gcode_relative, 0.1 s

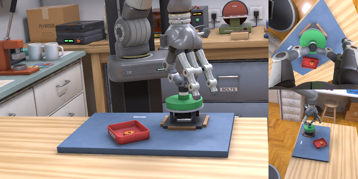R 614 95 131, 0 0 -100, 91 42 0, 18, tips 0 -23 158, 30 100 175, 0 19 161, -30 101 174. Camera 1838 -117 445, -97 6 -25, 8 99 -8

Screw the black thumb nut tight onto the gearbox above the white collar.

G91 G1 X0.3 Y-0.5 Z0.0 A0.0 B0.1 C-11.7 S3.4
M100 (thumb) 0.0 -1.0 0.0
